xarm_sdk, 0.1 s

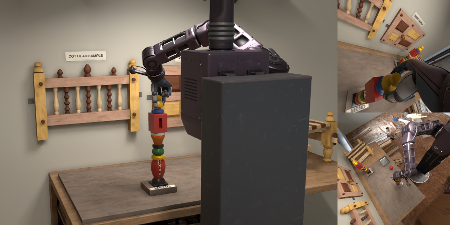R 597 -64 357, 1 0 -100, 71 -71 0, 40, tips 12 12 105, 20 65 105, 5 65 105, -8 34 56, -18 33 50. Base. Camera -898 576 631, 89 -41 -19, -42 -91 0
arm.set_servo_cartesian([597.1, -64.1, 357.3, 179.9, -0.4, 45.2])
arm.set_gripper_position(423)
arm.move_thumb(12.2, 12.3, 104.7)
arm.move_index(19.7, 65.2, 105.4)
arm.move_middle(5.2, 64.8, 105.4)
arm.move_ring(-8.4, 34.0, 55.5)
arm.move_little(-18.2, 33.2, 49.9)
base.move(0.0, 0.0, 0.0)

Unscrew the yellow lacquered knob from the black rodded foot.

arm.set_servo_cartesian([596.4, -61.9, 357.6, 179.9, -0.3, 35.7])
arm.set_gripper_position(325)
arm.move_thumb(13.2, 21.3, 103.7)
arm.move_index(19.7, 61.2, 105.4)
arm.move_middle(5.2, 60.8, 104.4)
arm.move_ring(-8.5, 33.9, 54.8)
arm.move_little(-17.2, 33.2, 49.0)
